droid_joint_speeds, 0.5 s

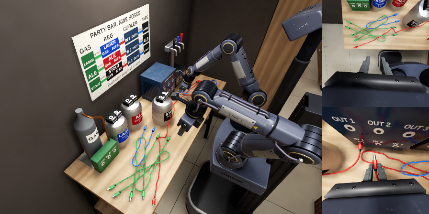R joints -25 41 -38 105 34 18 -46, 545 -216 874, 40 8 -91, 19 -98 0, 14. L joints -11 -27 -8 107 -23 85 -5, 278 330 1163, 26 -2 -97, -8 -100 0, 31. Torso joints 498. Base. Camera 106 814 1759, 36 -64 -68, -86 -50 1

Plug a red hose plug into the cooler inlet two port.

[-0.08, 0.25, -0.08, -0.10, 0.12, -0.12, 0.38, 1.00, 0.00, 0.00, 0.00, 0.00, 0.00, 0.00, 0.00, 0.72, 0.000, 0.000, 0.000, 0.000]
